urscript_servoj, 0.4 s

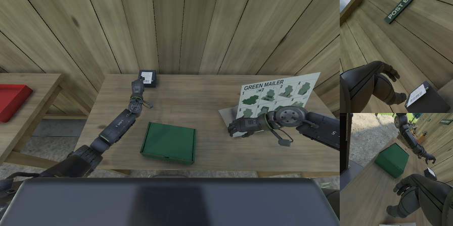R joints 96 93 -123 124 -78 46 123, 325 -308 961, -2 -8 -100, 25 97 -8, 35, tips 12 15 104, 18 63 105, 3 63 105, -11 64 102, -23 65 92. L joints 22 22 -38 80 -78 -31 108, 657 162 957, 85 -1 -53, -53 1 -85, 36, tips 12 -15 104, 20 -63 105, 5 -63 105, -8 -34 56, -18 -34 49. Torso joints 818. Base. Head 0 58. Camera 122 -1 1474, 53 0 -85, 0 -100 0
servoj([1.6669, 1.6227, -2.1460, 2.1687, -1.3538, 0.8076, 2.1407]) # right
rq_move(143) # right
set_thumb([0.012, 0.015, 0.104]) # right
set_index([0.018, 0.063, 0.105]) # right
set_middle([0.003, 0.063, 0.105]) # right
set_ring([-0.011, 0.064, 0.102]) # right
set_little([-0.023, 0.065, 0.092]) # right
servoj([0.3760, 0.3857, -0.6667, 1.3981, -1.3593, -0.5422, 1.8828]) # left
rq_move(141) # left
set_thumb([0.012, -0.015, 0.104]) # left
set_index([0.020, -0.063, 0.105]) # left
set_middle([0.005, -0.063, 0.105]) # left
set_ring([-0.008, -0.034, 0.056]) # left
set_little([-0.018, -0.034, 0.049]) # left
set_torso([0.818])
set_base([0.000, 0.000, 0.0000])
set_head([0.0003, 1.0106])

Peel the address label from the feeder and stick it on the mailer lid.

servoj([1.6660, 1.6228, -2.1471, 2.1688, -1.3543, 0.8062, 2.1399]) # right
rq_move(144) # right
set_thumb([0.013, 0.015, 0.104]) # right
set_index([0.018, 0.063, 0.106]) # right
set_middle([0.003, 0.062, 0.105]) # right
servoj([0.4214, 0.3569, -0.6966, 1.2526, -1.5053, -0.5402, 2.0612]) # left
set_ring([-0.009, -0.033, 0.056]) # left
set_little([-0.018, -0.033, 0.050]) # left
set_base([0.000, 0.000, 0.0001])
set_head([-0.0018, 1.0101])
